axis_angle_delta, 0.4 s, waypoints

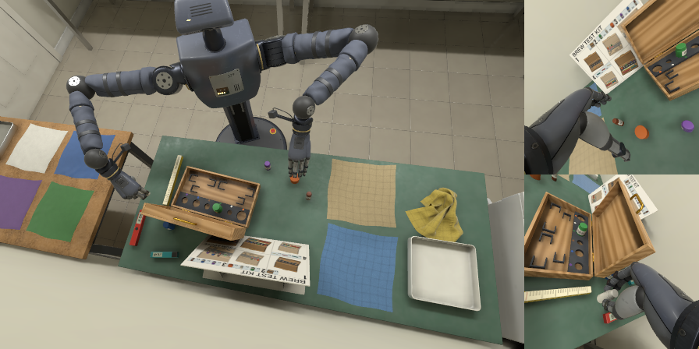R 426 -454 950, 0 0 -100, 87 50 0, 12, tips 16 31 124, 24 58 125, 7 58 125, -10 44 56, -22 42 50. L 498 173 1023, 0 0 -100, -91 40 0, 96, tips 15 12 123, 21 -106 124, 4 -106 125, -13 -107 122, -28 -104 102. Base. Camera 887 46 1960, -36 0 -93, 24 97 -10

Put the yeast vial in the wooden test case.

right position: -0.2 9.2 0.2; rotation: 0.02 0.02 -1.00 16.6; gripper: 0.0; thumb: 0.2 1.5 -0.5; index: -0.2 -0.8 -0.3; middle: -0.1 -0.5 -0.2; ring: 0.0 0.0 0.0; little: 0.1 -0.1 0.1
left position: 0.0 0.0 0.0
